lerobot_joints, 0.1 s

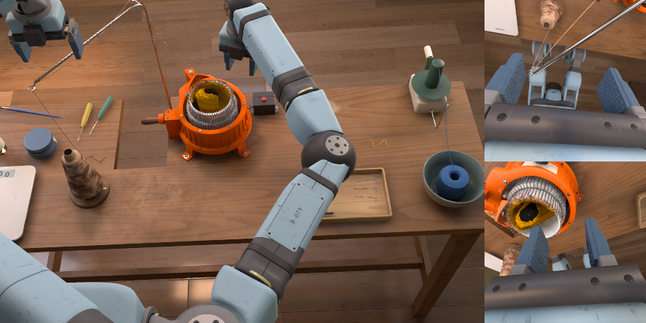R joints 82 33 -71 61 82 -101 -134, 764 -336 1010, -7 6 -100, -34 -94 -4, 48. L joints 115 14 -95 75 -67 98 -118, 629 28 1227, 0 0 -100, 0 -100 0, 94. Torso joints 249. Camera -175 -382 2021, 55 4 -84, -2 -100 -6
{"right_j1.pos": 82.3, "right_j2.pos": 33.2, "right_j3.pos": -71.5, "right_j4.pos": 60.7, "right_j5.pos": 82.2, "right_j6.pos": -101.0, "right_j7.pos": -133.7, "right_grip.pos": 51, "left_j1.pos": 115.3, "left_j2.pos": 13.9, "left_j3.pos": -94.9, "left_j4.pos": 75.0, "left_j5.pos": -66.6, "left_j6.pos": 97.6, "left_j7.pos": -118.4, "left_grip.pos": 100, "t1.pos": 249.1}

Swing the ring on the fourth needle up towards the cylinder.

{"right_j1.pos": 82.2, "right_j2.pos": 32.4, "right_j3.pos": -71.6, "right_j4.pos": 59.4, "right_j5.pos": 81.6, "right_j6.pos": -100.1, "right_j7.pos": -134.3, "right_grip.pos": 51, "left_j1.pos": 115.3, "left_j2.pos": 13.9, "left_j3.pos": -94.9, "left_j4.pos": 75.0, "left_j5.pos": -66.6, "left_j6.pos": 97.6, "left_j7.pos": -118.3, "left_grip.pos": 100, "t1.pos": 249.2}
